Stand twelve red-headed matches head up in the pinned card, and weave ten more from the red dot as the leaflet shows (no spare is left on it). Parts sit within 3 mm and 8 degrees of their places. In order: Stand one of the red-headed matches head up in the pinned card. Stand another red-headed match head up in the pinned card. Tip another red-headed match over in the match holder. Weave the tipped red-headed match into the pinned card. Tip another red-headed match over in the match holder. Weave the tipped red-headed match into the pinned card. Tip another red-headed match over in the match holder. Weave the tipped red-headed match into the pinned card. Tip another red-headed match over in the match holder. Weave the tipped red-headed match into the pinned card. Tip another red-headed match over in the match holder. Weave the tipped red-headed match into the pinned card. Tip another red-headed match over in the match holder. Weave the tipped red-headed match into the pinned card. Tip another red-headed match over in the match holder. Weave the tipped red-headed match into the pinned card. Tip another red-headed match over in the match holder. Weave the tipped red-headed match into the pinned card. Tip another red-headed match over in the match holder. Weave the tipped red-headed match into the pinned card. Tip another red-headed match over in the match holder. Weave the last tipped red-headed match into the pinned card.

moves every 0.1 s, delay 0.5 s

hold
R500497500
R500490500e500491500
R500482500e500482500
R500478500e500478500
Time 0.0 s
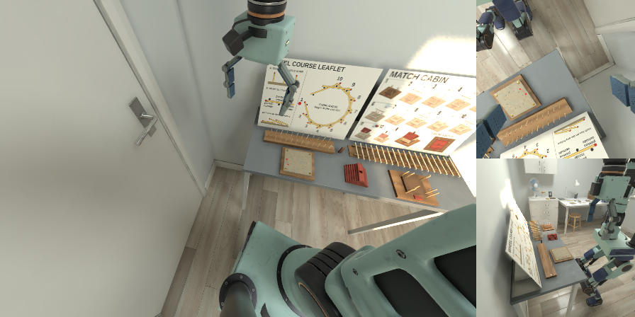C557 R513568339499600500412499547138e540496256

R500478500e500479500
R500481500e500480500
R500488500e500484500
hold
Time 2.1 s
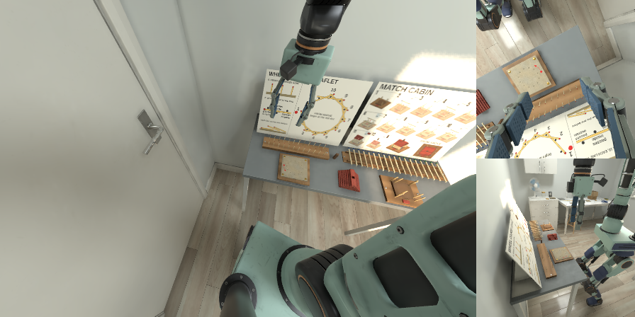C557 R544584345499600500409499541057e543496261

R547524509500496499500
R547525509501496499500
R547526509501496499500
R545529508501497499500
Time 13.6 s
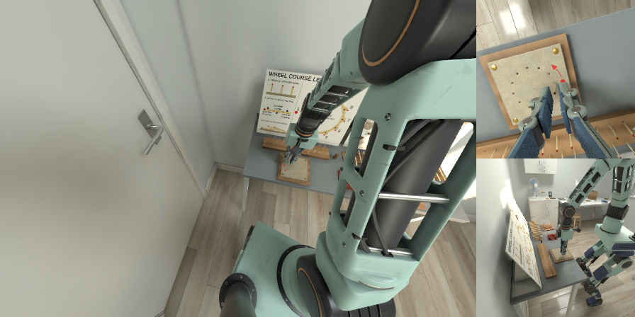C557 R557643344500600500403500522012e541507287

R533489513
R543494517
R548498519
R549500519
R546501518
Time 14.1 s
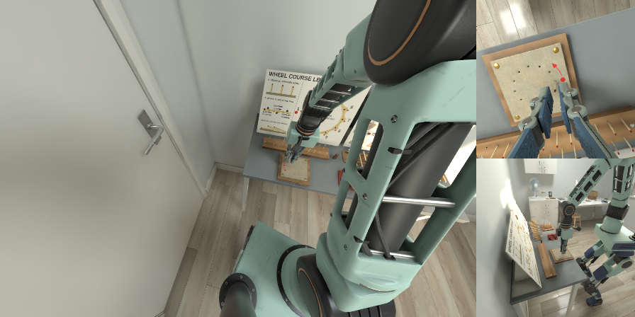C557 R559639344500600500402500522012e542506286

R544502518500500499500
R539505516
R526512511
R513518505
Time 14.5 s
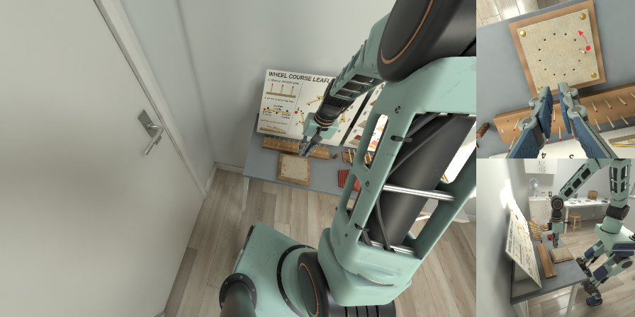C557 R578637352499600500403499522012e550510293

R504516502
R501511501
R500505500
hold
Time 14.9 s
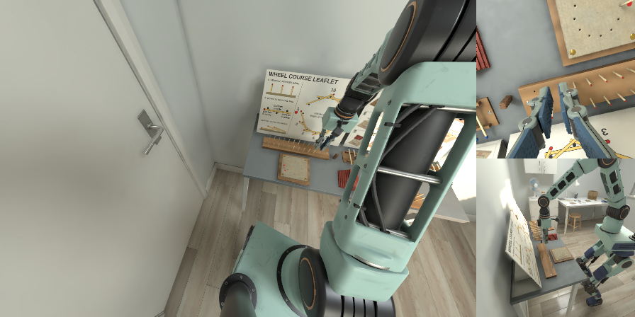C557 R596638360499600500403500522012e559517300

hold
hold
R500500500500500500488
hold
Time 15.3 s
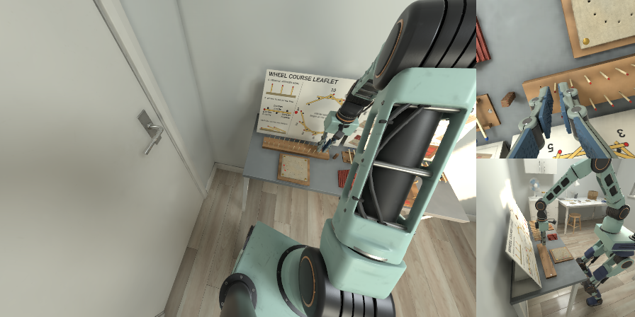C557 R598644361500600500403500522012e560520303

hold
hold
hold
hold
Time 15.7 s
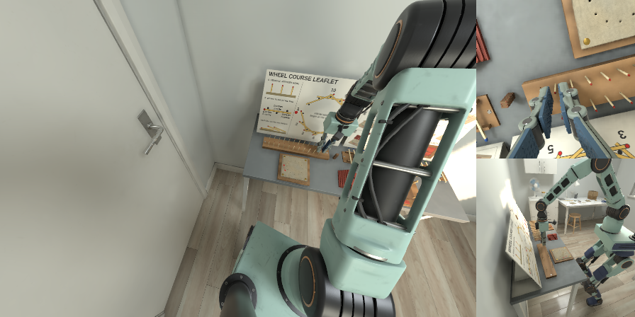C557 R598644360500600500403500522012e560520303

hold
hold
R500492500
R499481500
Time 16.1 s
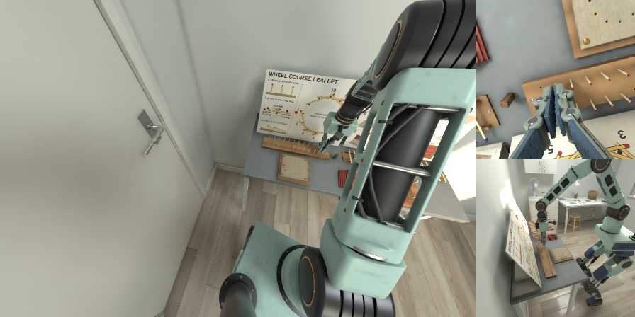C557 R598644360500600500403500522001e560520303

R496469498500497500500
R490464495500494500500
R475474487500490500500
R461489480499486500500
R455497477499483500500e481483477
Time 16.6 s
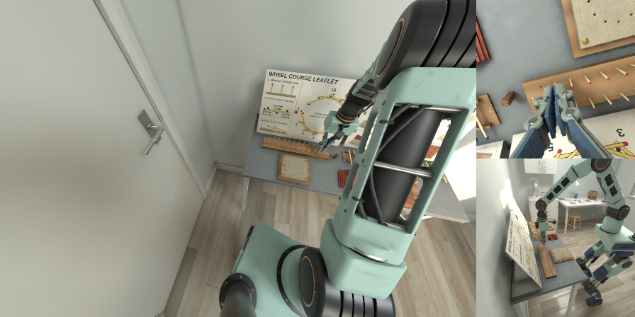C557 R598642360500600500403500522001e560519302

R454500477499482501500
R454501477499482501500
R454501477499483501500
R458505479499486500500
